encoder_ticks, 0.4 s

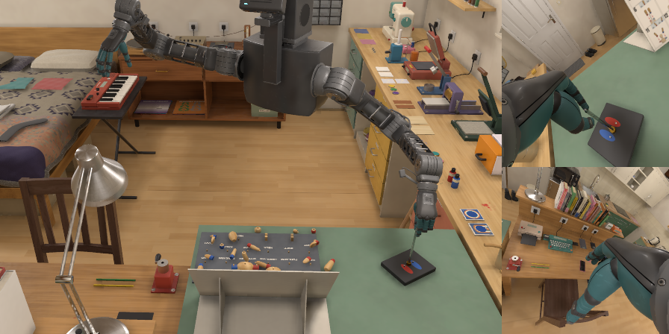R joints 107 79 -67 103 -93 95 -156, 477 -434 609, 0 0 -100, 100 0 0, 96, tips 15 -12 123, 21 106 124, 4 106 125, -13 107 122. L joints -44 32 56 109 58 -60 -8, 270 662 175, 2 0 -100, -92 -38 -2, 7, tips 15 -31 124, 15 -63 125, 6 -43 74, -10 -40 66. Torso joints 757. Base. Camera 1622 820 1186, -73 -44 -52, -52 86 0
3271,2941,1291,3220,993,3130,269,96,15,-12,123,21,106,124,4,106,125,-13,107,122,1551,2411,2685,3289,2712,1365,1954,7,15,-31,124,15,-63,125,6,-43,74,-10,-40,66,757,0,0,2048

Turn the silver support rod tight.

3271,2941,1291,3220,993,3130,269,96,15,-12,123,21,106,124,4,106,125,-13,107,122,1551,2412,2685,3288,2713,1364,1952,0,14,-37,124,16,-54,126,6,-43,74,-10,-40,65,757,0,0,2048
